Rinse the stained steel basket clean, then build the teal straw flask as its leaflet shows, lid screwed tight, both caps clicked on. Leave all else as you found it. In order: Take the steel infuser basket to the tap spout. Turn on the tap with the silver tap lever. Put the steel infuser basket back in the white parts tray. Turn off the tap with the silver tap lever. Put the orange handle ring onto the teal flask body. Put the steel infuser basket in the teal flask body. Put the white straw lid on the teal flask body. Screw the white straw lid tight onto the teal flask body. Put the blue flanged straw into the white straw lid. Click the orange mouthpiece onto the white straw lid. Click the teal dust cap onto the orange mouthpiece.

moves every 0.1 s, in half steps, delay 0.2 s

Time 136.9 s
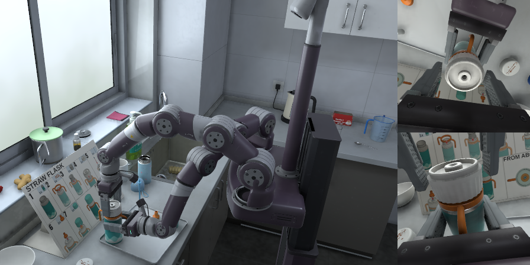C525 R427723524407517533534500594065e512658531 L431710524500600500494500400078e484611508

L502498501499394502500
L503496502500394500500
L503498502500394500500
L502498501500394500500
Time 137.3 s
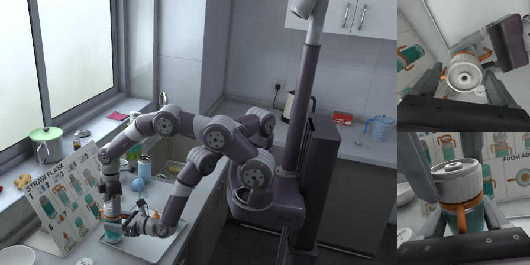C525 R427723524407517533534500594065e512658531 L431710524500600500568500427078e484611508

L502498501500394500500
L502498501500394500500
L503498502500394500500
L503498502499394502500
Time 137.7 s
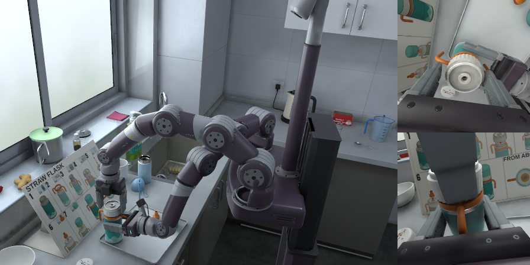C525 R427723524407517533534500594065e512658531 L431710524500600500600500509078e484611508

L502498501497394500500
L502496501500402500500
L502498501500438500500
L503498502
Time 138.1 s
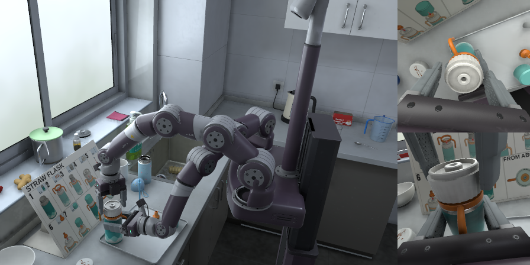C525 R427723524407517533534500594065e512658531 L431710524500600500571500571078e484611508

hold
hold
L503498500500500500460
L503498500500500500460
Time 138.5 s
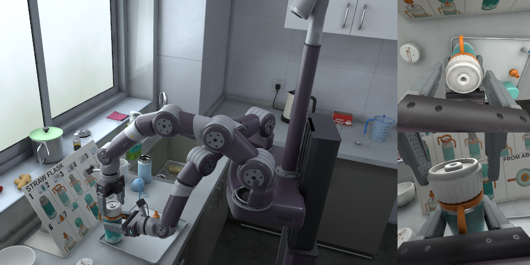C525 R427723524407517533534500594065e512658531 L431710524500600500557500582078e484611508

L502498501500500500490
L503500502499500502490
L503502502499500502490
hold
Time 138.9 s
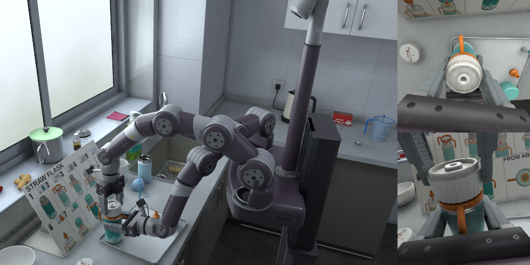C525 R428723524407517533533500594065e512658531 L431710524500600500557500582065e484611508

L502502501
hold
L502504501500504500500
L502502501500536500500
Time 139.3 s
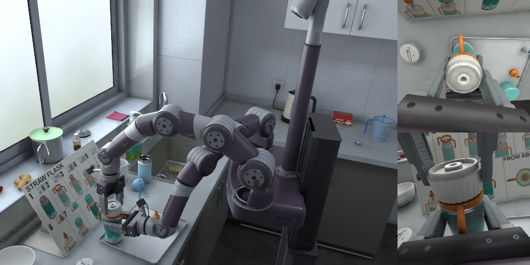C525 R428723524407517533533500594064e512658531 L431710524500600500557500582065e484611509

L502502501500578500500
L503502500500602500500
L503502500502608501500
L503502500502608501500
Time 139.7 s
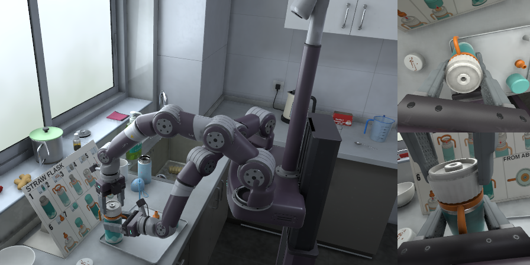C525 R427723524407517533534500594064e512658531 L431710524500600500583500555065e484611509

L500502500499608502500
L500502500499608502500
L500502500500608500500
L500502500502608501500
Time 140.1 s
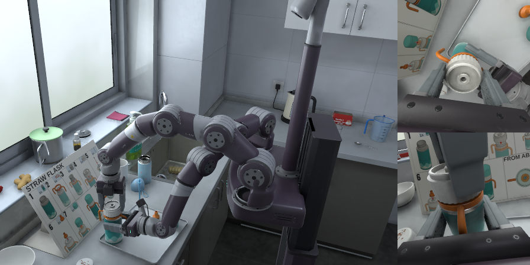C525 R427723524407517533533500594065e512658531 L432710524501600500595499468065e484611508

L500502500500608503500
L499502502500608503500
L499500502502608501500
R504498501 L496500502502608501500
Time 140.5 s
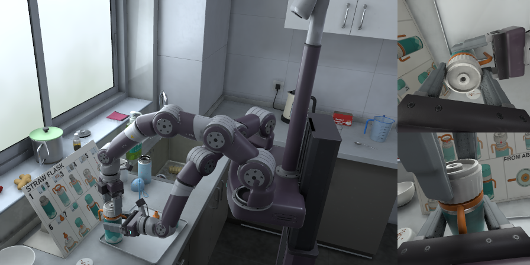C525 R427723524407517533533500594065e512658531 L432710524501600500542500409065e484611508

L498500503500608503500
L498500503500608503500
L499502504502608501500
L498500503502608501500
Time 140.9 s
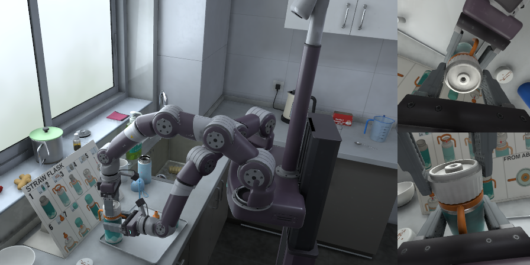C525 R427723524407517533534500594065e512658531 L432710524501600500463500407065e484611508

L499500504502608501500
L499500504502606501500
L499502504502608501500
L501502506502608501500
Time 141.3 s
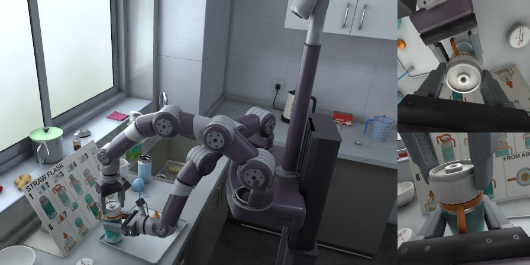C525 R427723524407518533534500594064e512658531 L431710524501600500412501453065e484611508

L501500506502608501500
L502500504502608501500
L502502504502608501500
L502502504502608501500
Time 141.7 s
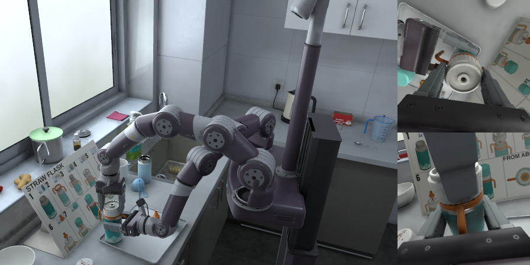C525 R427723524407517533534501594064e512658531 L431710524501600500405501531065e484611508

L502502504502608501500
L502502504502608501500
L502502504502604501500
L502502504500570500500
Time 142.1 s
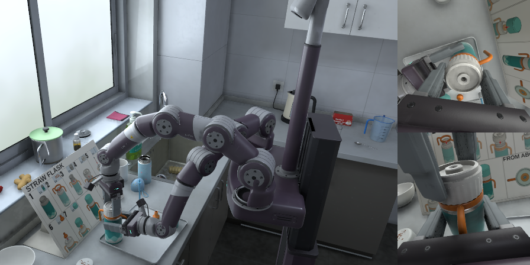C525 R427723524407516533534500594064e512658531 L431711524501600500457500590065e484611508

L503500502500530500500
hold
hold
L503498502500500500513
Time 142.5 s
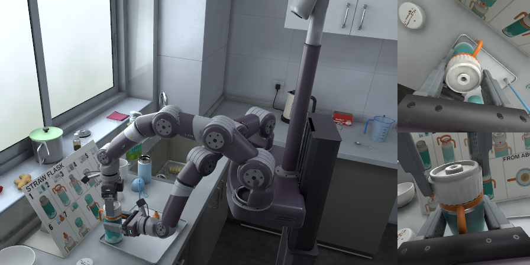C525 R427723524407516533534500594064e512658531 L431711524501600500498500600065e484611508

hold
L503498502499492502500
L503498502499454502500
L502498501500414500500
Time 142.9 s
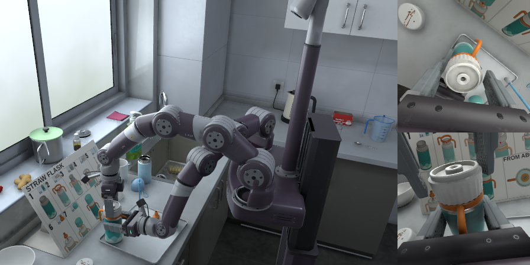C525 R428723524407517533534500594064e512658531 L431711524500600500495500600078e484611509

L502496501500396500500
L502498501500392500500
L503498502500390500500
L503498502500390500500
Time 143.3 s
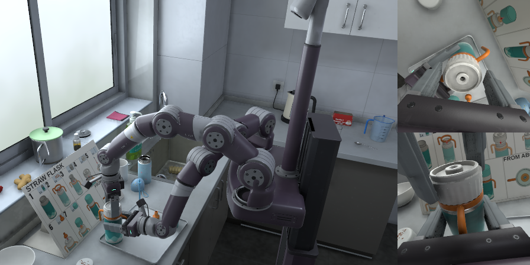C525 R428723524407517533534500594064e512658531 L431711524500600500438500579078e484611508

L503498502498392499500
L502498501498392499500
L502498501497392500500
L503498500499392502500
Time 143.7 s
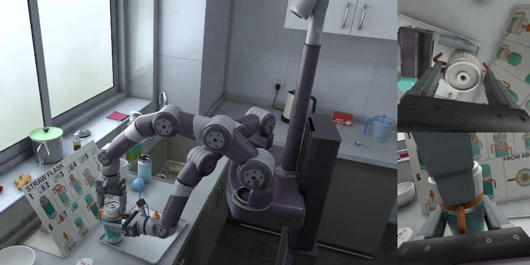C525 R428723524407517533534500594064e512658531 L431711524501600500400501497078e484611508

L504498501500392500500
L503498502500398500500
L502498501500436500500
hold
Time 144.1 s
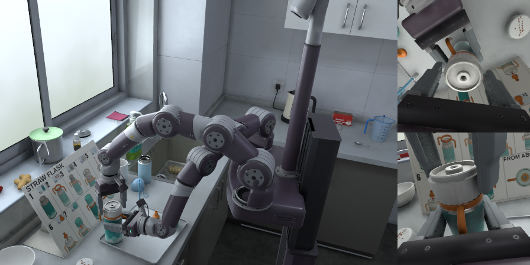C525 R428723524407517533534500594064e512658531 L431711524500600500433500426078e484611509

hold
hold
L503496502500500500460
L503496502500500500460
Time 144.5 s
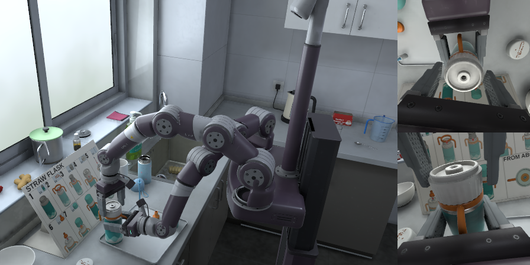C525 R428723524407517533534500594064e512658531 L431711524500600500440500420078e484611508

L502498501500500500460
L502498501500500500490
L502500501500500500490
L503502502500500500490
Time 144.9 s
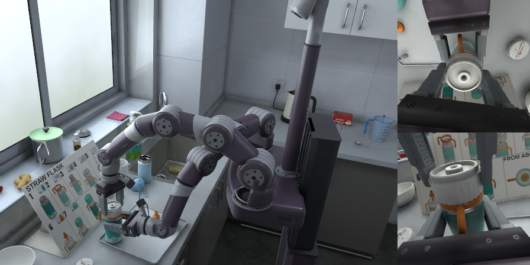C525 R428723524407517533534500594064e512658531 L431711524500600500440500420065e484611508

L503504502
hold
L502504501500512500500
L502502501500536500500
